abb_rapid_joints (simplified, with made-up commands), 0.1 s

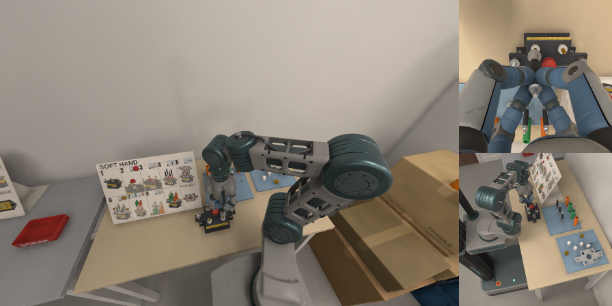R joints 21 -77 -22 131 2 70 8, 339 123 213, 1 0 -100, 68 74 1, 9, tips 0 -14 156, 14 0 157, 0 14 157, -15 0 157. Torso joints 588. Base. Camera 23 149 747, 74 -13 -67, -17 -99 0
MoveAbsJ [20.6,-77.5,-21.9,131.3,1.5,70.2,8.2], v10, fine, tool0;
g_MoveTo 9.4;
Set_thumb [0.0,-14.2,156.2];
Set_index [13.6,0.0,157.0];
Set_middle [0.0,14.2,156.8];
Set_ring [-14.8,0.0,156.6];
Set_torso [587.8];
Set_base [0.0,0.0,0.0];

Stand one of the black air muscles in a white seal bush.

MoveAbsJ [20.8,-77.2,-21.7,131.4,0.4,69.9,8.6], v20, fine, tool0;
g_MoveTo 0.0;
Set_thumb [0.0,2.7,146.1];
Set_index [-14.5,0.0,137.8];
Set_middle [0.0,-13.9,138.5];
Set_ring [12.3,0.0,138.3];
